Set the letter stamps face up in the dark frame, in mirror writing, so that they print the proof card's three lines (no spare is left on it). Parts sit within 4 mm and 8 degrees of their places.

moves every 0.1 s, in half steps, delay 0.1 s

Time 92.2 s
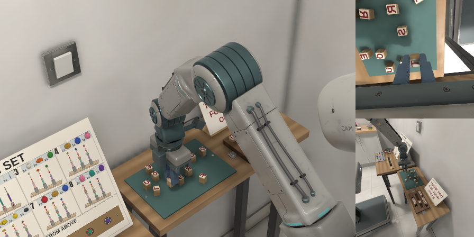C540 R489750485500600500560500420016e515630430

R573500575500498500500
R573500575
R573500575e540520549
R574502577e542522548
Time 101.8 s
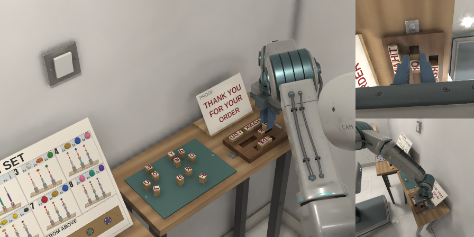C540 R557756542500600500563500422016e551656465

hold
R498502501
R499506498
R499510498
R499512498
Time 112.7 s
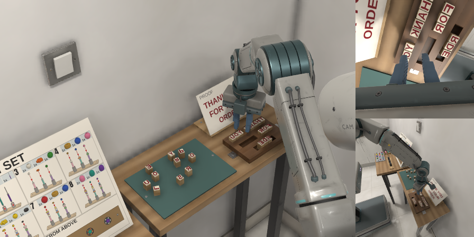C540 R535751533500600500593500462024e545647459

R411500457500460500500
R410500455500458500500
R410498455500458500500
R411498457500460500500
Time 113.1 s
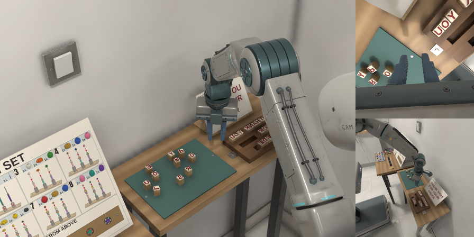C540 R516751523500600500600500492024e538643455

R413500456500460500500
R415502457500458500500
R428510463500458500500
R442520471498460501500
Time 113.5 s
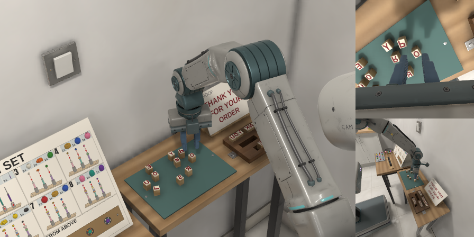C540 R498752514500600500597500523024e530642451

R461522481498468501500
R479518489500480500500
R490508495500490500500
hold
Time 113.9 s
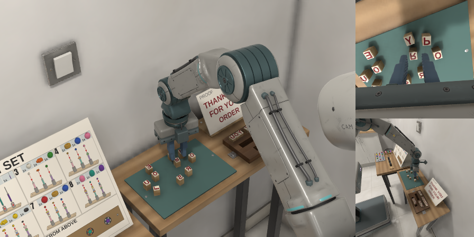C540 R490756511500600500591500542024e527644451

R500500500
hold
R500502500
R500510500
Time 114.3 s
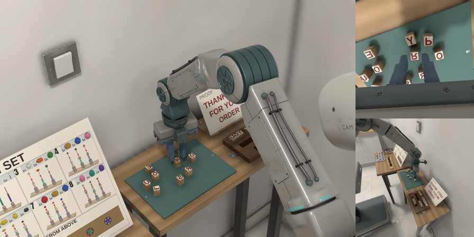C540 R490756511500600500591500542024e526644451

R500518500501498502500
R500520500
R500518500
R500512500
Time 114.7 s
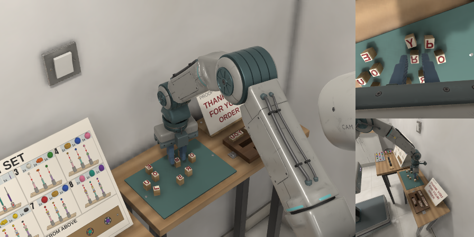C540 R490759511499600500590501543024e526646452

R500506500
hold
R500500500500500500476
hold
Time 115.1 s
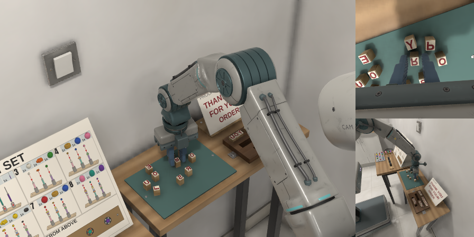C540 R490761511499600500590501543021e526647453

hold
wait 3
R502478499
R502456499499504498500
R507450502502524499500
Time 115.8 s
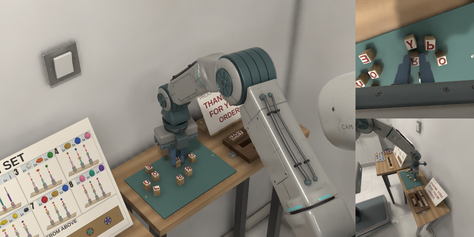C540 R490759511499600500590501543014e526646452

R515462505500546500500
R525476510500560500500
R537488514499570498500
R544494515500574500500
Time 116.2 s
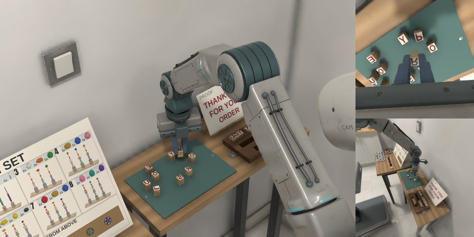C540 R493751512500600500599500515014e526641449

R547498516500574500500
R549500518500574500500
R547500516500574500500
R547500516500574500500
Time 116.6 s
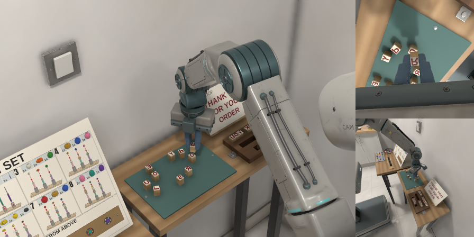C540 R503750515500600500592500461014e527640448

R549500516499574498500
R549500516499574498500
R547500516502574499500
R547500516502574499500
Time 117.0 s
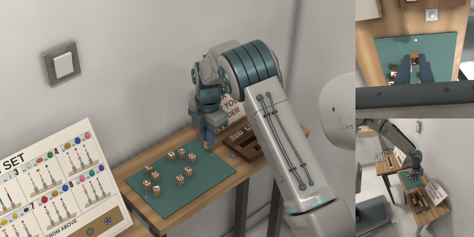C540 R513750518500600500558500419014e527641449

R547500516500572500500
R548500518500572500500e508508510
R548500518500574500500
R549500516500574500500
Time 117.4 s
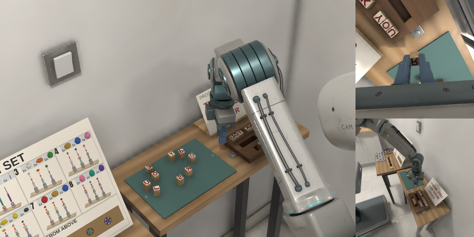C540 R523750522500600500508500400014e527642450

R547500516502574499500
R545502517502574499500
R542504514500574500500
R532514511499568498500
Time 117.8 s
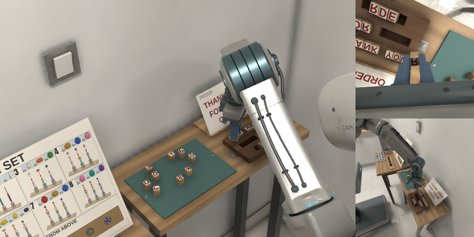C540 R533750525500600500454500411014e527644452

R522520507499558498500
R510522503500534500500
R503516501
R502510499
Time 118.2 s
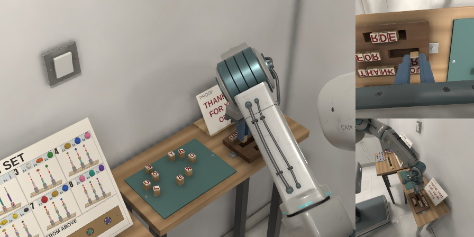C540 R538754527500600500423500437014e526649454

R500504500
R500500500500500500500
hold
hold
R500504500
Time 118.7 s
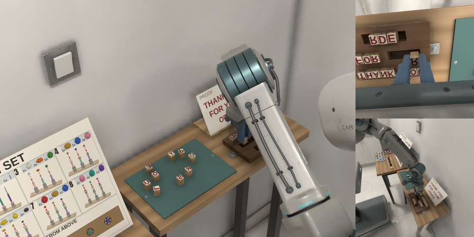C540 R539755527500600500422500437014e526649455

R500508500
R500512500
R500512500
R497512499500502500500
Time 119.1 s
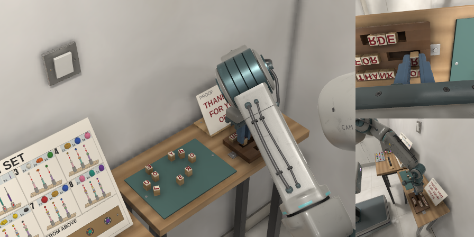C540 R539757527500600500422500437014e526650455

R497510499
R497512499
R499512498
R499512498
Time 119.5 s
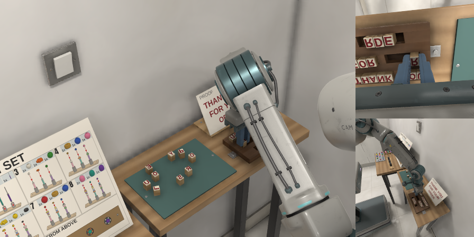C540 R538759527500600500422500438014e526651456

hold
hold
R500500500500500500510
R500500500500500500507
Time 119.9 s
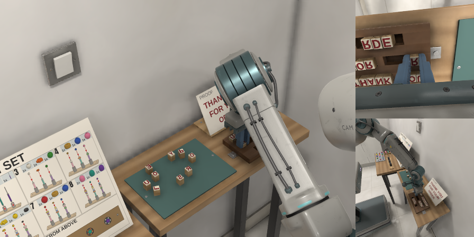C540 R538760527500600500422500438014e526652456

hold
hold
hold
hold
R497480499500494500500
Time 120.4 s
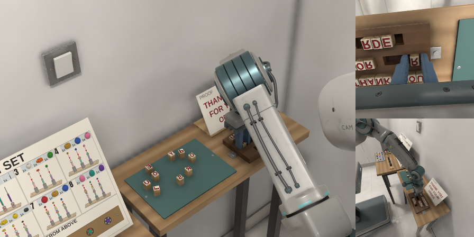C540 R538760527500600500422500438021e526652456

R492464495500488500500
R475460486500472500500
R454468475500454500500
R430478462500444500500
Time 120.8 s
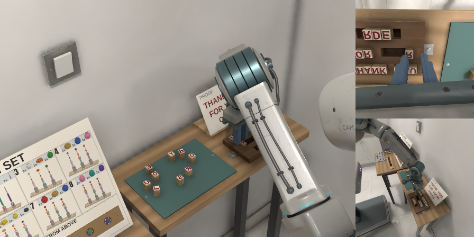C540 R534754525500600500432500427021e525648453

R416486453500444500500
R406494448500444500500
R400498446500444500500
R402500443497444499500
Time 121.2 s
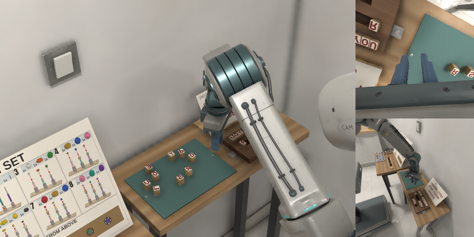C540 R516751515500600501468500405021e520641446

R400498446500446500500
R400500446500446500500
R402500445500444500500
R402500445498444501500
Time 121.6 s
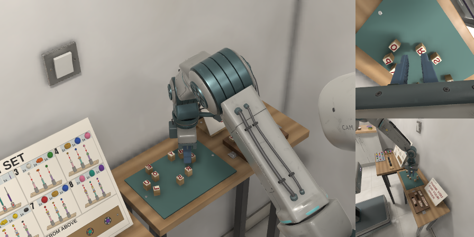C540 R495751503500600500508500400021e513639438

R407502447498444501500
R421510455500444500500
R435520465500448500500
R457522476500458500500
